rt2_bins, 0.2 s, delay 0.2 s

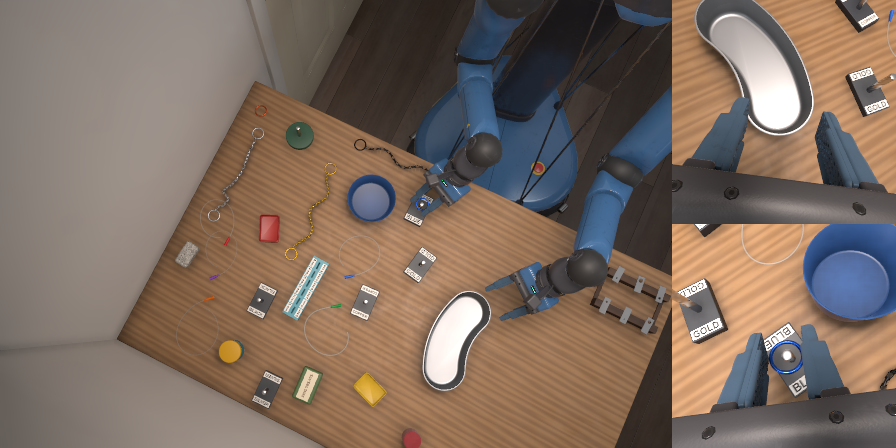R 440 -251 88, 50 -38 -78, -61 -79 0, 31. L 621 -32 148, 42 -50 -76, -76 -65 0, 60. Base. Camera 752 -361 1526, -14 -5 -99, -27 96 -1

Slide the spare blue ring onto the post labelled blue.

0 128 128 115 128 128 128 204 128 128 128 128 128 128 92 128 128 128
